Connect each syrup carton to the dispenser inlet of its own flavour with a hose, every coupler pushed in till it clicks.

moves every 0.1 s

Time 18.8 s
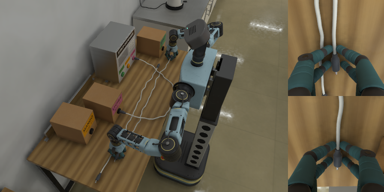C549 R559812622501600504408500539005t519494632i519515632m481520631r481485631e631738610 L467812407498600497592501460004t519507633i519486633m481482631r481517631e533737376

Rt500523486i500463478m500467483r500533480 Lt500485492i500523489m500520493r500480492
Rt500529480i500457468m500460475r500539472 Lt500475484i500537476m500534481r500466481
Rr500537473 Lt500469479i500543467m500540473r500461473
hold
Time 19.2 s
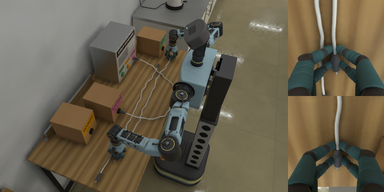C549 R559812622501600504408500539003t519494631i519512631m481517630r481490630e631738610 L467812407498600497592501460003t519507632i519488632m481485630r481513630e533737376

R499502501i500458469 L500500500m500538474
R499497501 L499491500i500542468
R499489501 L500479503499501500500r500463474
R500479501500499500500 L502465513499505500500
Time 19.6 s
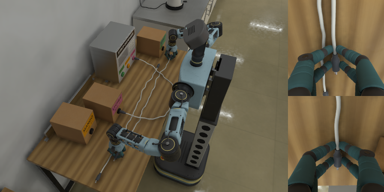C549 R558811622502600504408500539003t519494631i519512631m481517630r481490630e631738610 L466809408498600497591500460002t519506632i519488632m481486630r481513630e534737376

R503472500500496500500 L507459526499511500500
R505471501500490500500 L511464547500519501500
R505476502500483500500e509503494 L514474564500526501500
R506484504500478500500e508503494 L515481576500531501500
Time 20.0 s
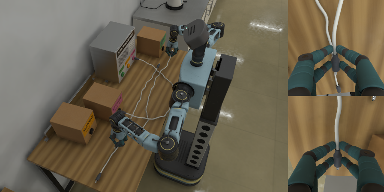C549 R559802622501600504404500528003t519494631i519512631m481517630r481490630e633739608 L469798423496600496581501441002t519506632i519488632m481486630r481513630e531736377

R506491505500475500500e507505494 L516485581500532501500
R507496505500474500500e508502494 L517486583500532501500
R507498504500473500500e506501495 L519488583500531501500
R508499504500473500500e507500495 L521490582500530501500e442486537
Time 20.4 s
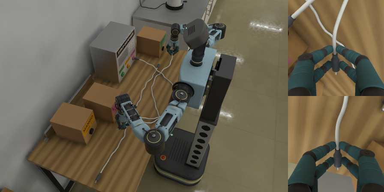C549 R561801624500600504400500499003t519494631i519512631m481517630r481490630e635740606 L474794449494600497556501417002t519506632i519488632m481486630r481513630e516733383

R508500504500472500500e508501494 L523492582500529501500
R508500505501472500500 L526494581500528501500
R508500505501472500500 L528497580500527500500
R508500505500472500500 L530500581501526500500
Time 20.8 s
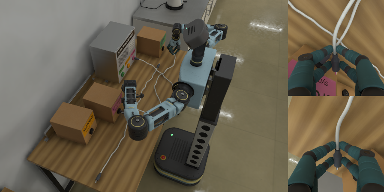C549 R563801626498600505405500469003t519494631i519512631m481517630r481490630e638740605 L481792475492600498529500404002t519506632i519488632m481485630r481513630e498728398

R508500504500472500500 L529504581501525500500
R508500504500472500500 L528506581501524501500e463494581
R508499504500472500500 L524508582501523501500
R508499504500472500500 L519510583501522501500
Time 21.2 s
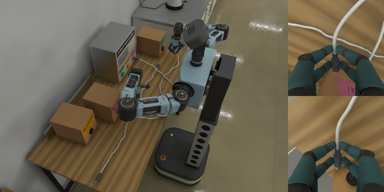C549 R565801627497600504419500442003t519494631i519512631m481517630r481490630e640739603 L489794501491600499502499400002t519506632i519488632m481485630r481513630e484726423

R508500504500472500500 L514511584501521500500
R507500504500472500500 L509511585501520500500
R506500504500473500500e504501496 L504512585502519500500e505509580
R504499504500474500500e502503498 L501512585502518501500
